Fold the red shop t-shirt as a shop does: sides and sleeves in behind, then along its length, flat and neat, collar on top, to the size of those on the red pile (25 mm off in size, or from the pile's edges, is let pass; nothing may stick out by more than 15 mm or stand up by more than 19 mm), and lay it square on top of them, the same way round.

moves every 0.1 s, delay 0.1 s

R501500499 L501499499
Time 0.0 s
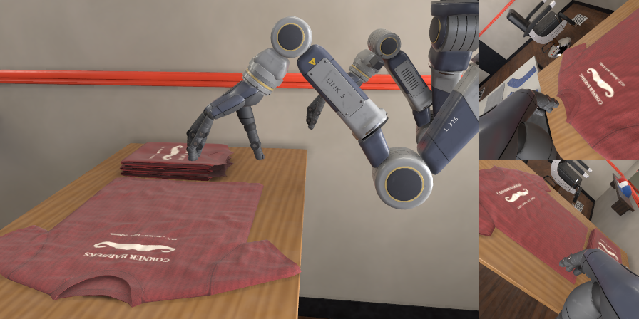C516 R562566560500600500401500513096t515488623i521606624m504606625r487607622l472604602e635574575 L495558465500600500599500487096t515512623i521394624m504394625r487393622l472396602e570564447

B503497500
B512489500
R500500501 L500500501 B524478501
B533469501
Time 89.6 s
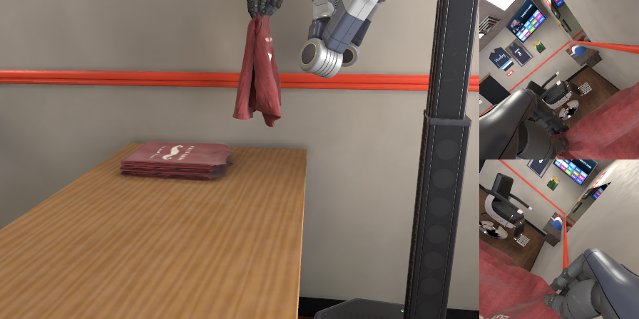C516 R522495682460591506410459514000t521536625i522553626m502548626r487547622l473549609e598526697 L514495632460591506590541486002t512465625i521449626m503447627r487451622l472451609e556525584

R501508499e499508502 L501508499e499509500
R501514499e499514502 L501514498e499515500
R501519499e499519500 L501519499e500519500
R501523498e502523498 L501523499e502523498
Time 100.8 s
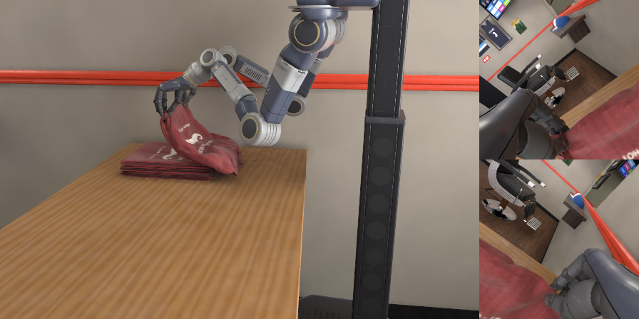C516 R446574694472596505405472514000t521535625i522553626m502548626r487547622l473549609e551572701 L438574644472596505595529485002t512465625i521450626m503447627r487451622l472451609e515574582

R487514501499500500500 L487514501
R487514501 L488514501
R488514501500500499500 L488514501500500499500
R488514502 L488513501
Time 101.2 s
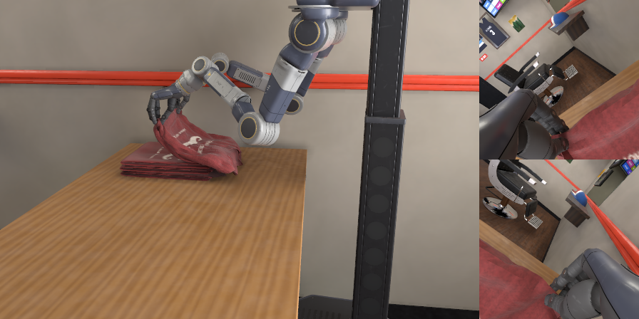C516 R440581695473596504405473515000t521535625i522553626m502548626r487547622l473549609e549571701 L432581645473596504595527485002t512465625i521450626m503447627r487451622l472451609e514573582

R488513502 L488513502
R489513501500500500500 L488513501
R489512501 L488512501500500500500
R489511501 L489512501
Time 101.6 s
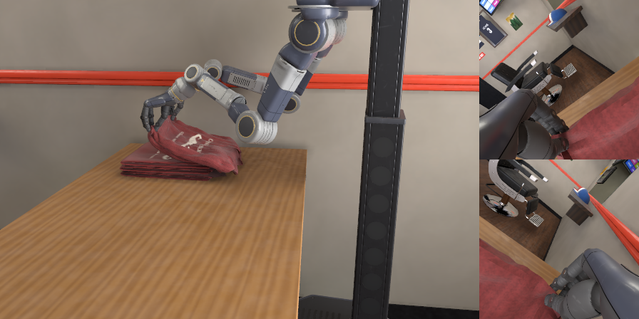C516 R434588696474597504405474515000t521535625i522553626m502548626r487547622l473549609e546569701 L426588646474596504595526485002t512465625i521450626m503447627r487451622l472451609e512572583

R489511501 L489511501
R490511501 L490511501
R490511500 L490511501
R491510501 L491510500
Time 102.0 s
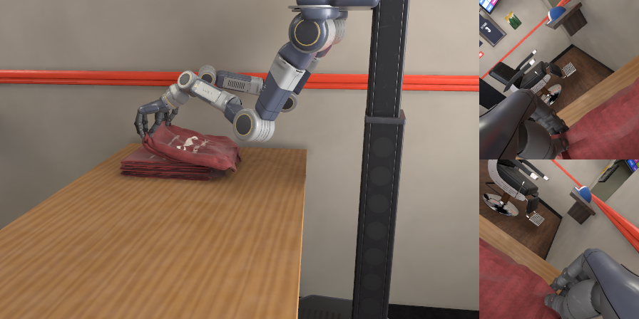C516 R428593697474597504405474515000t521535625i522553626m502548626r487547622l473549609e543568701 L421593647474597504595526485002t512465625i521450626m503447627r487451622l472451609e511571584

R492508501 L491508500
R492508501 L492508500
R492508501 L493508501
R493507501 L493507501
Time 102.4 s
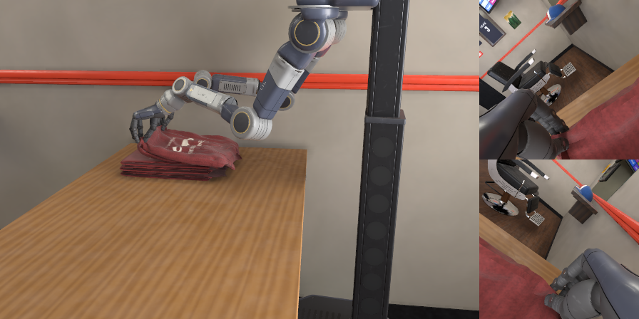C516 R425597698474597504405474515000t521535625i522553626m502548626r487547622l473549609e540567701 L417597647474597504595526485002t512465625i521450626m503447627r487451622l472451609e509570585

R494506500 L494506500
R495505500 L495506500
R496504500 L496505500
R498502500 L498502500
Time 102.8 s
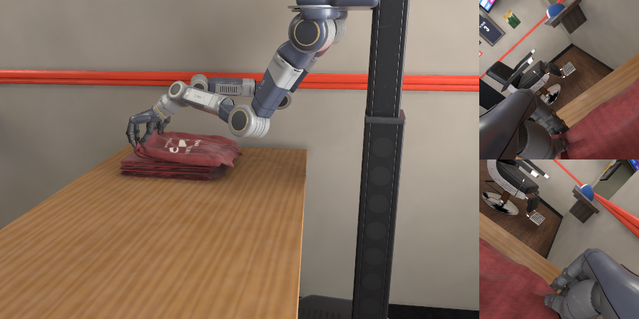C516 R422600698474597504405474515000t521535625i522553626m502548626r487547622l473549609e538565701 L414600648474596504595526485002t512465625i521450626m503447627r487451622l472451609e508569586

R500500500500500500500
hold
hold
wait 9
R498500499 L498500500500500499500
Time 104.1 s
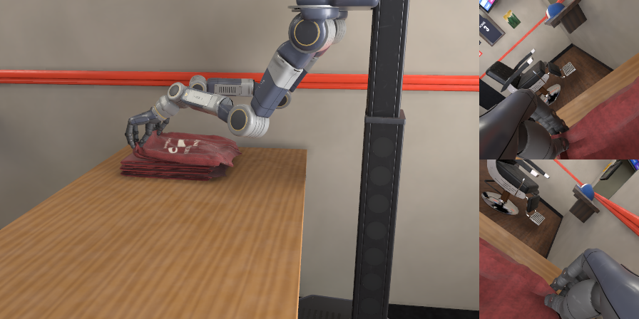C516 R421600698474597504405474515000t521535625i522553626m502548626r487547622l473549609e538565701 L414600648474596504595526485002t512465625i521450626m503447627r487451622l472451609e508568586

R496501500500500499500 L496501500
R495503501 L495502501500500499500
R494504501500500499500 L494504501
R493504500500500498500 L493504501500500498500
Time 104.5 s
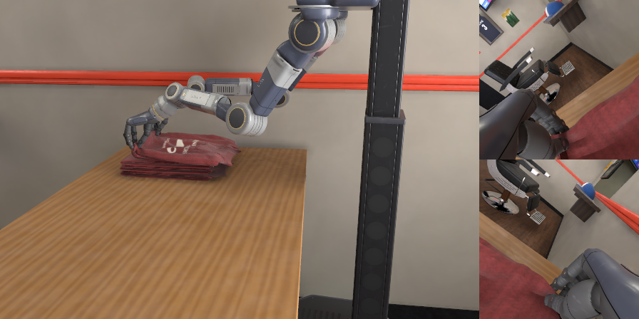C516 R419602699476597504404475515000t521535625i522553626m502548626r487547622l473549609e535563700 L411602648476597504596525485002t512465625i521450626m503447627r487451622l472451609e505567587

R492503500500500498500 L493504500
R492504501500500498500 L492504500500499498500
R492504501 L492504501499499498500
R493505501500500499500 L493505501499500498500
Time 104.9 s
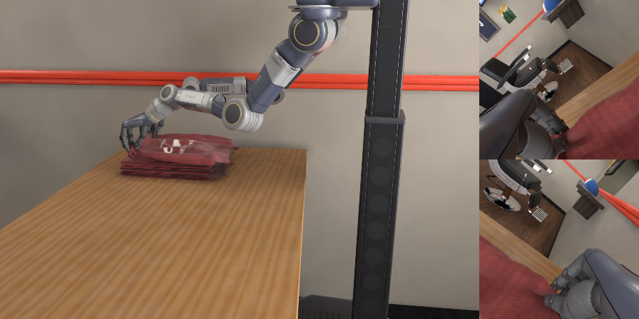C516 R415604699479598504403478515000t521535625i522553626m502548626r487547622l473549609e530560700 L408604649479598503597521486002t512465625i521450626m503447627r487451622l472451609e502563589

R494504500499500498500 L494505500
R495503500 L495503500500500499500
R496503500500500499500 L496503500
hold
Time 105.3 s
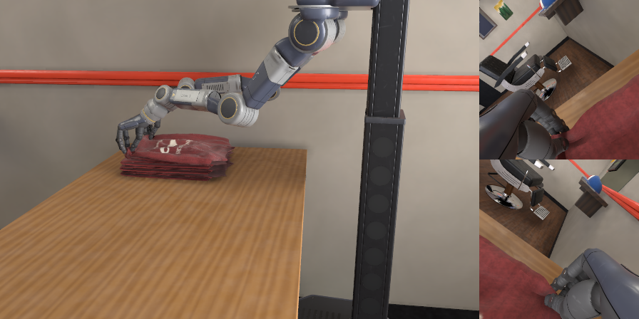C516 R413605699481598503403481515000t521535625i522553626m502548626r487547622l473549609e526557699 L405605649481598503597519485002t512465625i521449626m503447627r487451622l472451609e500560591

L499501499
hold
hold
hold
